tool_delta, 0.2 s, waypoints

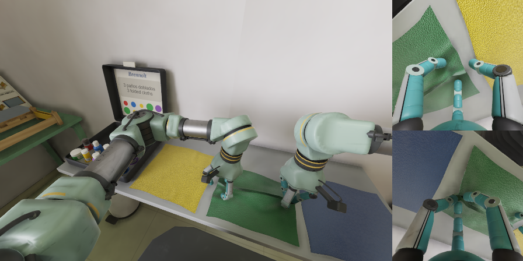R 275 419 236, 8 100 -3, -94 9 33, 11, tips 0 -8 146, 18 11 146, -8 6 146. L 84 460 306, -8 100 4, -94 -9 34, 52, tips 0 33 146, 30 -17 146, -31 -17 147. Base. Head 20 36. Camera 476, 0 59 81, 100 0 0

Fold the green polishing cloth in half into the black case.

R500500500500500501499t500501500i499499500m501499499 L500497502500501502478t500494500i495503500m505502500 B500500500
